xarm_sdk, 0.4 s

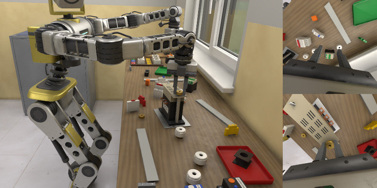R 563 -192 160, 0 0 -100, 99 -14 0, 25. L 535 299 231, 0 0 -100, 63 77 0, 48. Base. Camera 490 -1053 502, -9 92 -39, 99 11 3
right.set_servo_cartesian([563.0, -192.2, 159.8, 180.0, -0.1, 82.0])
right.set_gripper_position(194)
left.set_servo_cartesian([535.4, 299.0, 231.4, -180.0, 0.1, 140.7])
left.set_gripper_position(374)
base.move(0.0, 0.0, 0.0)

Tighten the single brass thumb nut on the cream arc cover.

right.set_servo_cartesian([563.7, -193.4, 158.8, 180.0, -0.1, 52.6])
right.set_gripper_position(279)
left.set_servo_cartesian([535.6, 298.6, 231.4, -180.0, 0.0, 140.7])
base.move(0.0, -0.1, 0.0)
